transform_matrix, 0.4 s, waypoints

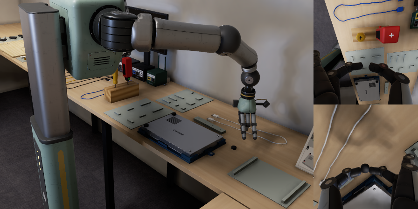R 650 -247 846, 0 -1 -100, -47 -88 1, 16, tips 0 -19 129, 23 94 137, 0 14 130, -23 95 136. L 358 378 1036, 0 0 -100, 100 0 0, 12, tips 0 16 129, 23 -103 129, 0 -14 130, -23 -103 129. Base. Camera -326 -1130 1532, 47 78 -42, 86 -50 2
right matrix: 0.883 -0.470 0.004 0.650 -0.470 -0.883 -0.012 -0.247 0.009 0.009 -1.000 0.846; gripper: 0.016; thumb: 0.000 -0.019 0.129; index: 0.023 0.094 0.137; middle: 0.000 0.014 0.130; ring: -0.023 0.095 0.136
left matrix: -0.002 1.000 0.003 0.358 1.000 0.002 0.001 0.378 0.001 0.003 -1.000 1.036; gripper: 0.012; thumb: 0.000 0.016 0.129; index: 0.023 -0.103 0.129; middle: 0.000 -0.014 0.130; ring: -0.023 -0.103 0.129
base: 0.000 0.000 0.000

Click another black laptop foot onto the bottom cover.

right matrix: 0.883 -0.470 0.002 0.572 -0.470 -0.883 -0.010 -0.228 0.006 0.008 -1.000 0.858; gripper: 0.013; thumb: 0.000 -0.018 0.129; index: 0.023 0.098 0.133; middle: 0.000 0.012 0.130; ring: -0.023 0.098 0.133
left matrix: -0.002 1.000 0.004 0.357 1.000 0.002 0.001 0.377 0.001 0.004 -1.000 1.037; gripper: 0.013
